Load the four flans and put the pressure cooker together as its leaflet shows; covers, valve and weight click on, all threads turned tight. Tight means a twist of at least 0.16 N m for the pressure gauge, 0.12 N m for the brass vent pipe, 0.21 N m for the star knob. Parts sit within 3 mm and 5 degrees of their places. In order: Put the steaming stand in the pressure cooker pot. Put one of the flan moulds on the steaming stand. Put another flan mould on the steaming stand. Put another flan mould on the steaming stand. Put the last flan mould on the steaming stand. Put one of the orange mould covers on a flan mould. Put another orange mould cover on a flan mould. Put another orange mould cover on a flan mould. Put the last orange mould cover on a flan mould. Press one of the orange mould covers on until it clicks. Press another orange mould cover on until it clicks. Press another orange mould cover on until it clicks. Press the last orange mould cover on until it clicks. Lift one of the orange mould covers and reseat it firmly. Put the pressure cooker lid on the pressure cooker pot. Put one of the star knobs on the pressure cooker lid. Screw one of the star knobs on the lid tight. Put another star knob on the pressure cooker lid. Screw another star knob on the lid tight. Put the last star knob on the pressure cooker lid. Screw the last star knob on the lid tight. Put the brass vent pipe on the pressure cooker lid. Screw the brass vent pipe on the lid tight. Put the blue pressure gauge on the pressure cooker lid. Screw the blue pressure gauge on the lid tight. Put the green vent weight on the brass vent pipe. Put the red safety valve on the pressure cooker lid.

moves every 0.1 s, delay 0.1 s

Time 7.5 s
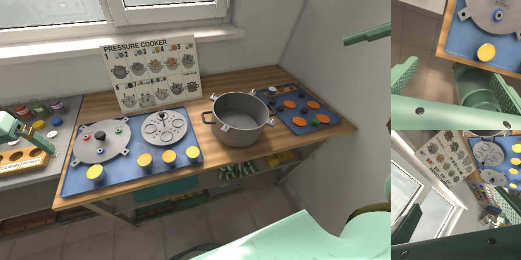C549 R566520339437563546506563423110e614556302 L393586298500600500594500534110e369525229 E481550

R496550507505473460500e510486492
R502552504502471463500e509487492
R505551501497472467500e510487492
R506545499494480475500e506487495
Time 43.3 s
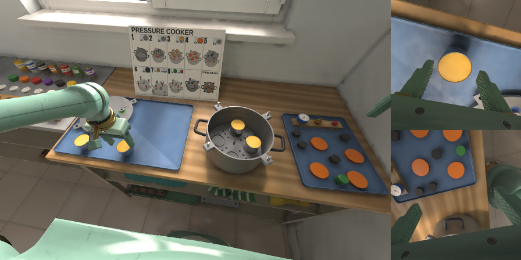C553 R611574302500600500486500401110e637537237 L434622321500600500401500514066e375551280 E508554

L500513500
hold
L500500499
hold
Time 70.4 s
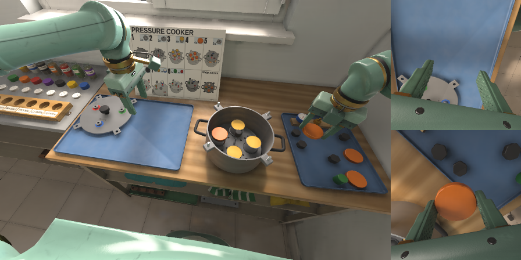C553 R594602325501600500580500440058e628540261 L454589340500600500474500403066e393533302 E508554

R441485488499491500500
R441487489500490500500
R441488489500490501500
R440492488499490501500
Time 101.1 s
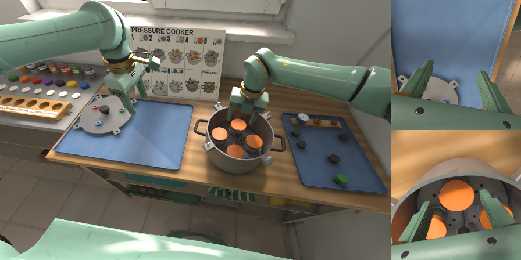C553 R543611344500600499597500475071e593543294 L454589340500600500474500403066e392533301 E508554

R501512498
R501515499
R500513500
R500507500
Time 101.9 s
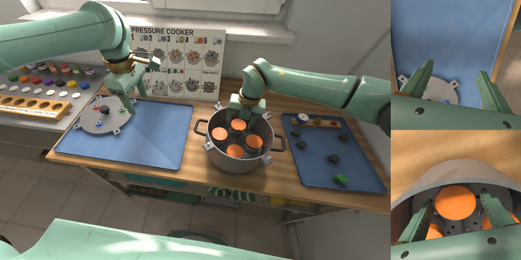C553 R543617343500600499597500475071e593546293 L454589340500600500474500403066e392533301 E508554

R500499500501501500460
R500500500500500500460
R500500499500500500490
R500499499500500500490
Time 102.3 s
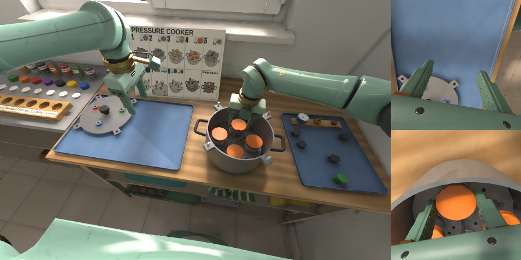C553 R543617343500600500597500474057e593546293 L454589340500600500474500403066e392533301 E508554

R500493500500500500490
R500486500
R500483499
R500483499
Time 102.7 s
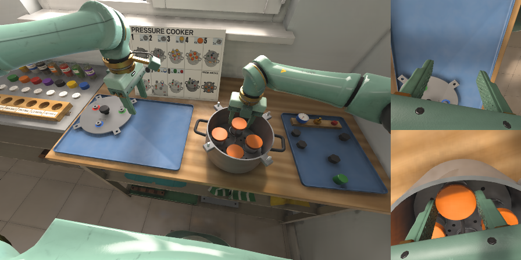C553 R543615343500600500597500474057e593545293 L454589340500600500474500403066e392533301 E508554

R500483500
R500486500
R500491499
hold
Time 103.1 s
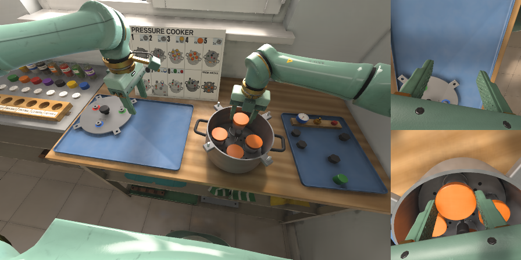C553 R543608343500600500597500474057e594541293 L454589340500600500474500403066e392533301 E508554

hold
hold
R499509500
R499517500
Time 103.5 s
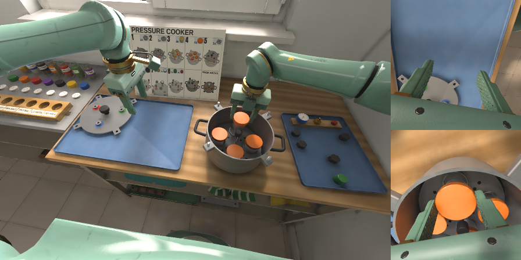C553 R543608343500600500597500474057e594540293 L454589340500600500474500403066e392533301 E508554

R499516500
R500510500
R500508499
R500507499
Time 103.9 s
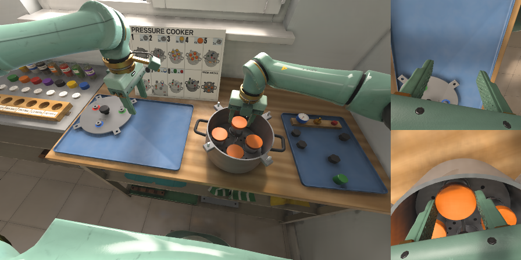C553 R543614343500600500597500474057e593544293 L454589340500600500474500403066e392533301 E508554

R500507500
R500507500
hold
hold
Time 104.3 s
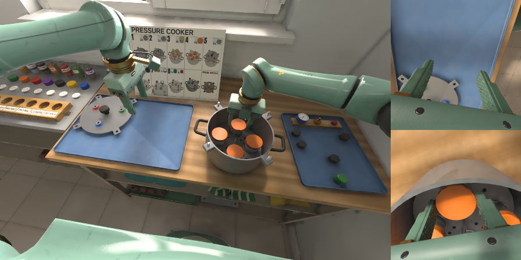C553 R543617343500600500597500474057e593546293 L454589340500600500474500403066e392533301 E508554

hold
hold
R500501499500500500514 L500500499500500500490
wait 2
L500499500
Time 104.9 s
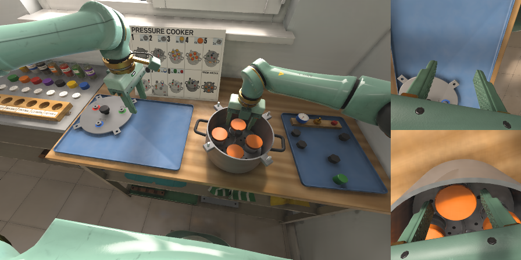C553 R543618343500600500597500474071e593546293 L454589340500600500474500403056e392533301 E508554

R500491500 L493500504500501500500
R500476500 L480503510501504500500
R502461499 L465507517501507500500
R504449498 L453509524500509500500
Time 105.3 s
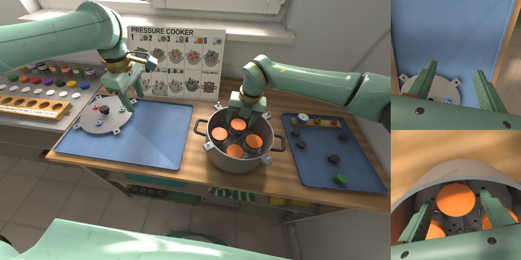C553 R543613343500600500597500474071e593544293 L450589342500600500472500404056e391534300 E508554

R514448494 L448510527500510500500
R529455488499499499500 L447510528501511500500
R543465482 L446511528501511500500
R551477479 L446512528501511501500
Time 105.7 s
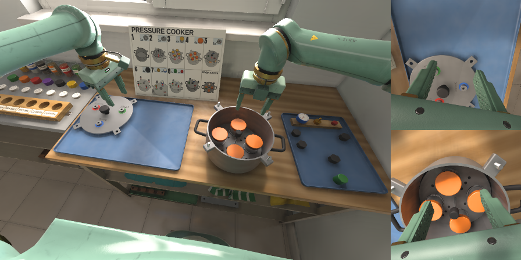C553 R549593341500600500597500474071e601531290 L429594353501600499458500409056e385539295 E508554

R554485478 L448515527501511501500
R555487478 L450520526501510501500
R555489477 L461523520501509500500
R556490477 L476524512502507501500
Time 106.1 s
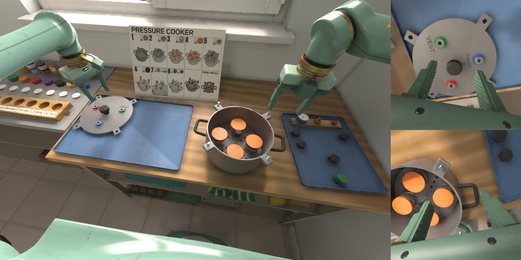C553 R572584332500600500597500475071e617527276 L406601365501600499444499417056e386543295 E508554

R555493478500500499500 L490518506502504501500
R555498477
R545506481 L500501501
R527514488
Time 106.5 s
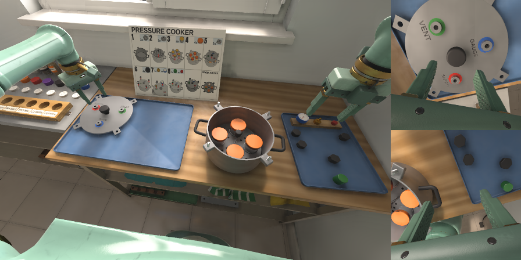C553 R595582323500600500597500475071e629526259 L400609368501600499438500422056e388547296 E508554

R513514495
R505508498
R501502499
hold
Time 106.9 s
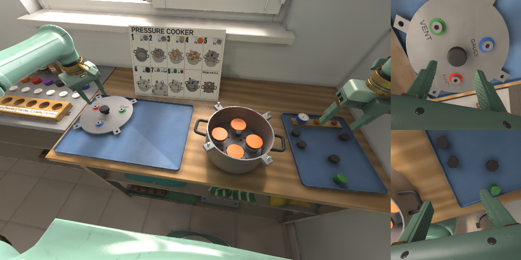C553 R603587319500600500597500475071e632528253 L400609368500600500438500421056e388547296 E508554

hold
L499513499
L498526497
L498530498
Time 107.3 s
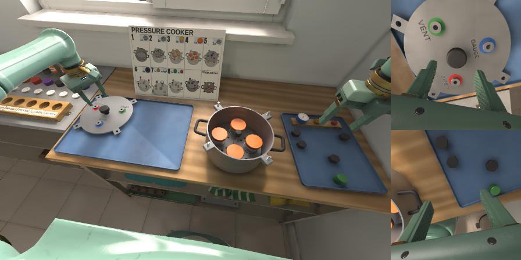C553 R603587320500600500597499475071e632528254 L399613368500600500438500421056e388548296 E508554

L499528499e504509502
L500526500
L500522500
L500512500
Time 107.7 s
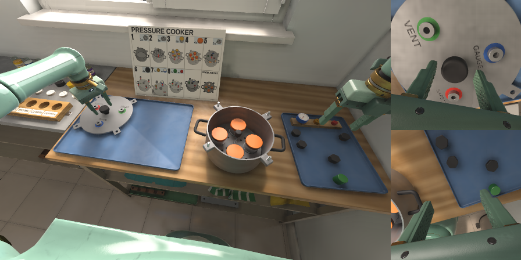C553 R603587319500600500597499475071e632528254 L399625367500600500438500421056e390552297 E508554

hold
hold
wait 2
L500500499500500500460
L500500499500500500460
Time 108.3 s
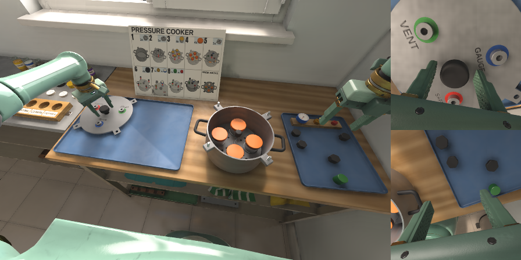C553 R603586319500600500597499475071e632528254 L399627367500600500438500422056e391554297 E508554

L500499500500500500460
L500499500500500500490
L500491500500500500490
L500476499500500500490
L505461498500495500500
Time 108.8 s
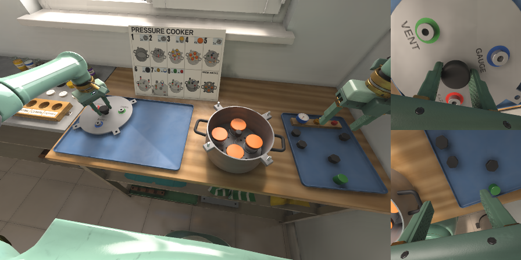C553 R603587319500600500597499475071e632528253 L399626367500600500438500422039e391554297 E508554

L514452495500485500500
L525453492500477500500
L537461489500473499500
L546471486500471499500
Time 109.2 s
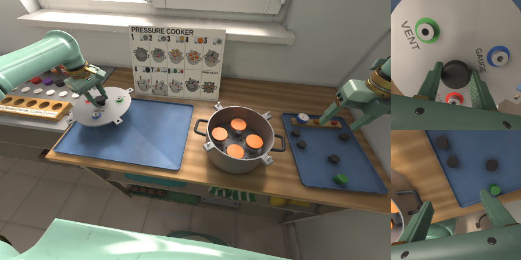C553 R603586319500600500597499475071e632528254 L405609365499600500456499410039e387546295 E508554

L550478485500471499500e503486505
L551482484500471499500e507486508
L552484484499471499500e510488509
L553485484499471499500e514489512
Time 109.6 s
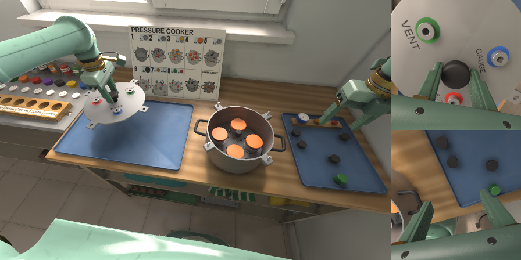C553 R603586319501600500597499475071e632528253 L425600360499600500500500400039e388540297 E508554

L553487484500471499500e517488514
L554487484500471499500e519487515
L553487484499471499500e523486516
L553487483499471499500e527485517
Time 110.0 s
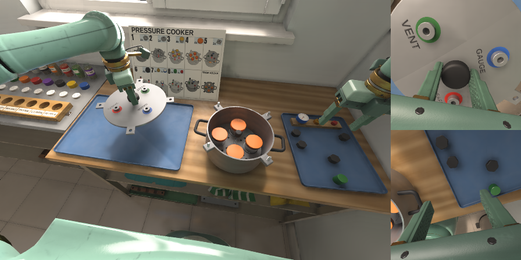C553 R603587320501600500597499475071e632528254 L447596353500600500544500410039e395536303 E508554

L552487484500471499500e529484516
L552488483500471499500e531485515
L553487483500471499500e535482514
L553488483500471499500e539481513
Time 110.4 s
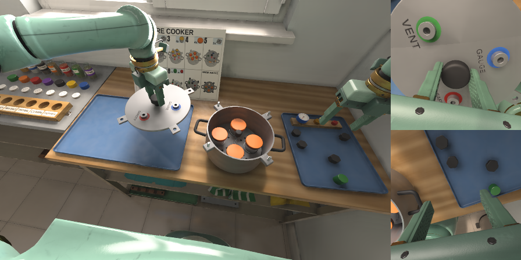C553 R603586319501600500597499475071e632528253 L470592347500600500579500439039e407529310 E508554

L552488484499470499500e540480510
L552487484499470499500
L552486484500471499500
L552488483500471500500
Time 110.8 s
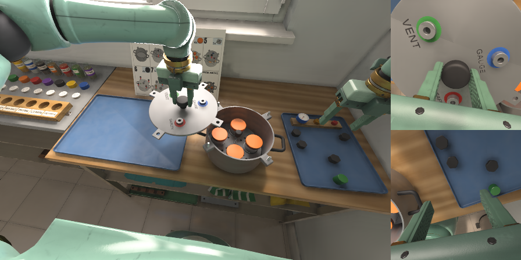C553 R603587319501600500597499475071e632528253 L492588340500600499598500481039e425521315 E508554

L551489484500471500500
R500499499 L552491484500471499500
L552494483500471499500
L551500483500471499500
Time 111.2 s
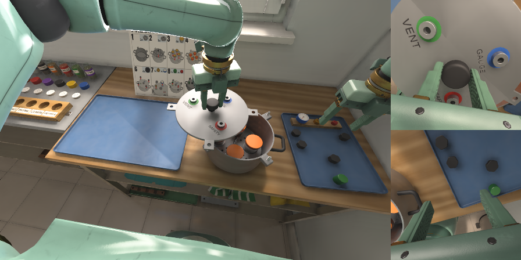C553 R603587319501600500597499475071e632528254 L515585334500600500597500526039e446514314 E508554

L549507485500471500500
L538515488500475500500
L521520494500482499500
L507516498500490499500
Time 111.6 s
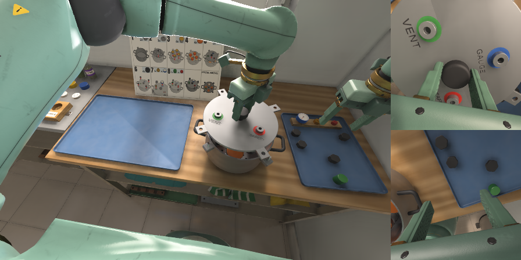C553 R603587319500600500597499475071e631528254 L535589328499600500577501564039e467514310 E508554

L500506500
hold
L499497499501500500500
hold
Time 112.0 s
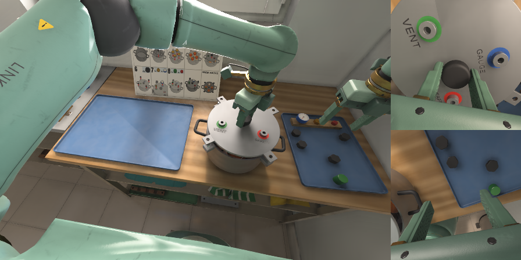C553 R603587319500600500597499475071e632528253 L538594327500600500571500570039e470517309 E508554

L499497499500500500500
hold
hold
L499499500500497500500
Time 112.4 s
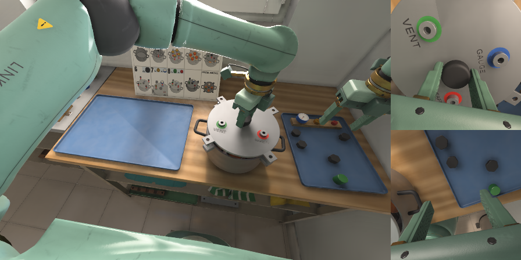C553 R603587319500600500597499475071e632528253 L537594327500600500571500571039e470517309 E508554

L498502500500494500500
L498508500
L499513499
L500512499
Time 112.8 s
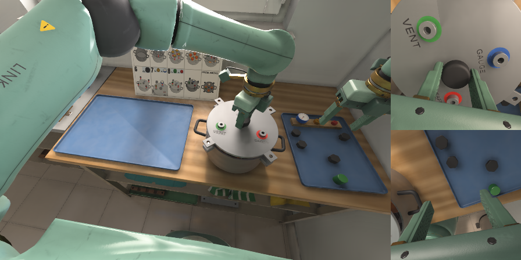C553 R603587319500600500597499475071e632528254 L537596328500600500567500574039e470518310 E508554

L500508499
L500503499
hold
L500499499501500499500
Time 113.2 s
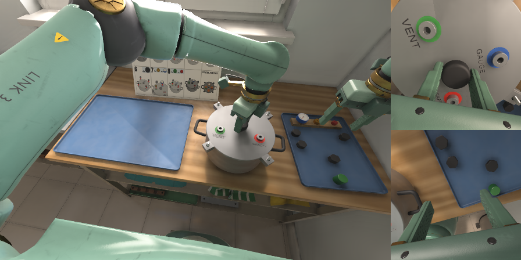C553 R603587319500600500597499475071e632528254 L537601328499600499567501574039e471521310 E508554

hold
R500499499500500500474 L500502499501500499517
hold
hold
hold
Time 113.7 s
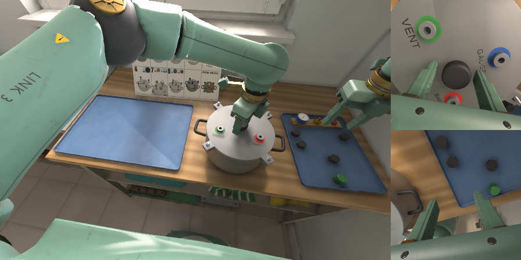C553 R603587319500600500597500475045e632528254 L537601327500600499567501574056e471521310 E508554

R501501499500498500500 L500496500
R509506497500486500500 L499483500
R520513494501472500500 L496469500500503500500
R529520491501459500500 L483467501500513500500
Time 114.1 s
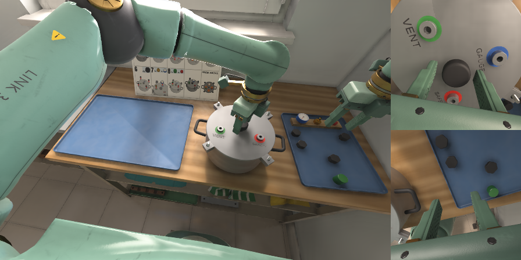C553 R605588319500600499599499483045e632529253 L537598328500600500567500574056e470519310 E508554

R535526489501450500500 L467471504500525500500
R535529489500446500500e505505485 L451479507500533500500
R533533490500445500500e504506487 L440486509501537501500
R526537492501445500500e502508494 L436491510501538501500
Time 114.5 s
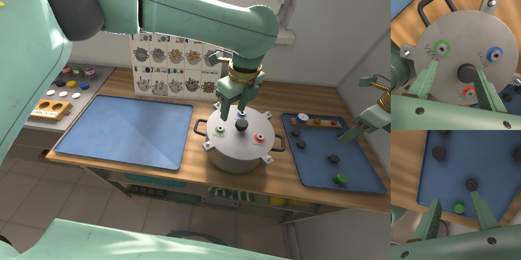C553 R619599315500600499586500551045e635532246 L524586330501600500587499549056e455513313 E508554

R519540493501448500500 L436494510500539501500
R510532497501459500500 L437496509500539501500
R504525498501470500500 L435497509500539501500
R501513499501484499500 L435497509500539502500
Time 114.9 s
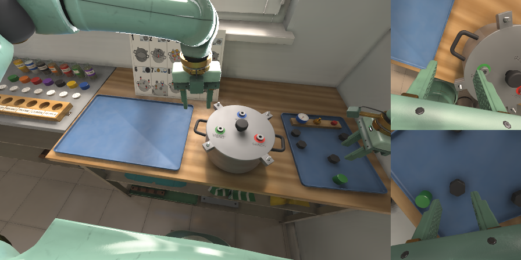C553 R627615312499600499529501596045e635536245 L497583334501600501600499494056e427516314 E508554

L435497510500539502500
R500499500500499500500 L436499509500538502500
L436501509500538501500
R499499500 L437505509500538501500
